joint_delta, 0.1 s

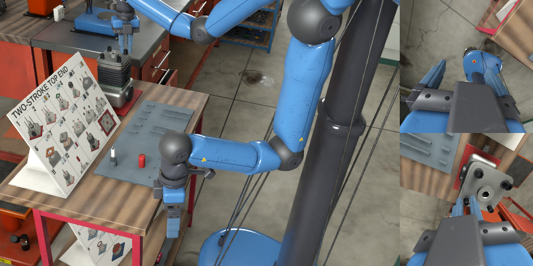R joints 22 36 73 1 -110 -132, 596 -420 1016, 0 1 -100, 94 35 1, 19. L joints 26 -7 120 0 -113 -16, 347 347 940, 0 0 -100, 17 -99 0, 94. Torso joints 775. Base. Camera 309 1145 1775, -1 -81 -58, -100 -4 8

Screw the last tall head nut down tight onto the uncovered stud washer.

R500500499500500502484 B500500500
